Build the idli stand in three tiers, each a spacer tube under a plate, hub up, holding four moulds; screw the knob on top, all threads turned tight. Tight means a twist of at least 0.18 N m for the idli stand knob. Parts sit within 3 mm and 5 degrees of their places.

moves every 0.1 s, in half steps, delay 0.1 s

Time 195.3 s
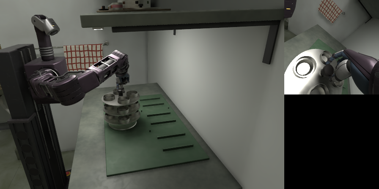C523 R472591483500600500498500600010t497523604i527552605m506537559r492534553l482534547e438561406

Rt510506500i494492497
Rt510506499i493492497
Rt511506499i493492497
Rt511507498i493492497
Rt511508498i493491497
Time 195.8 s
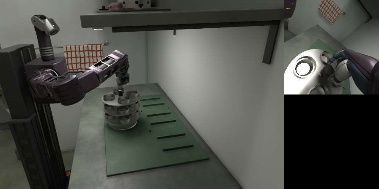C523 R472591483500600500498500600014t502520604i522555606m506537559r492534553l482534547e438561406

Rt510509498i494491497
Rt509511498
Rt504500500i497501500
Rt503497500i499504500
Rt502496500i500505500
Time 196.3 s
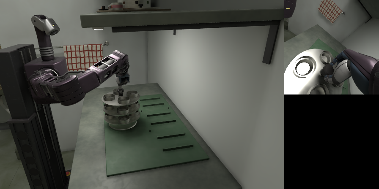C523 R472591483500600500498500600019t511516605i513557605m506537559r492534553l482534547e438561406

Rt497497500i504503500
Rt490500500i509500500
Rt485504500i514495500
Rt486507500i513493500
Rt493508500i507492500
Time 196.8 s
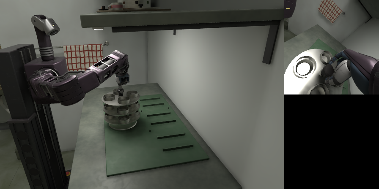C523 R472591483500600500498500600023t503514605i521560606m506537559r492534553l482534547e438561406

Rt501511500i499491499
Rt507512499i494489497
Rt510508500i494490497
Ri494491498
Rt509506500i494492498
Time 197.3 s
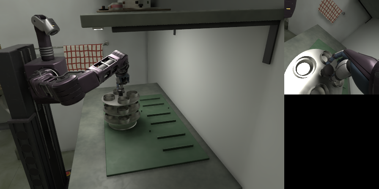C523 R472591483500600500498500600009t498523604i527552605m506537559r492534553l482534547e438561406

Rt510506499i494492497
Rt510507499i493492497
Rt511507498i493492496
Rt511508498i493492497
Rt511509498i494491497
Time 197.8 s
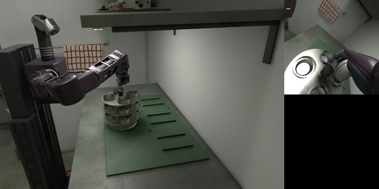C523 R472591483499600500498500600015t503519605i521555606m506537559r492534553l482534547e438561406

Ri495490497
Rt505500500i496500500
Rt503498500i498503500
Rt502496500i500505500
Rt499497500i502504500
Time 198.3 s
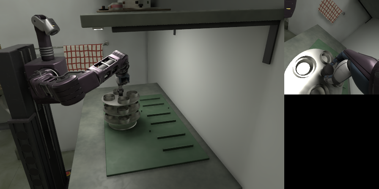C523 R472591483500600500498500600021t511515605i512558606m506537559r492534553l482534547e438561406

Rt492499500i507501500
Rt487503500i513497500
Rt485507500i514494500
Rt490508499i509493499
Rt498509500i502491499
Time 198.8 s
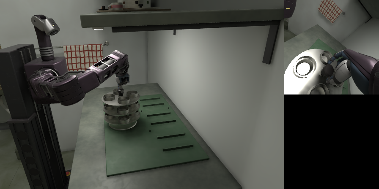C523 R472591483500600500498500600021t500515605i525559606m506537559r492534553l482534547e438561406

Rt505511499i496489498
Rt508512500i494489498
Rt509507500i494491498
Rt509506500
Rt510506499i494492497
